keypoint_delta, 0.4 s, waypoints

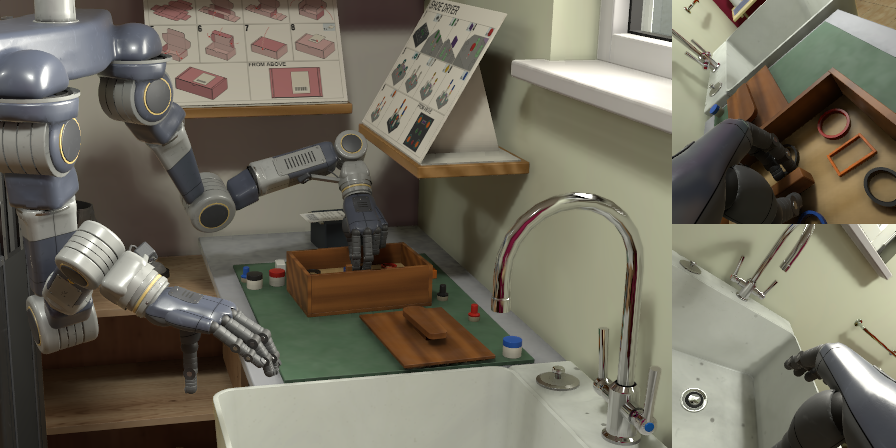R -132 566 1312, 34 94 -6, 93 -34 -14, 96, tips 15 -12 123, 21 106 124, 4 106 125, -13 107 122, -28 104 102. L 47 644 2015, 2 100 -3, -25 3 97, 19, tips 15 -29 124, 24 -63 125, 5 -63 125, -11 -42 56, -22 -41 52. Base. Camera 1557, 0 27 96, 100 -1 0

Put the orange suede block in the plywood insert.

R500500500 L530466534502500514545497510t500505500i500495500m501493500r500502509l500502507 B500500500
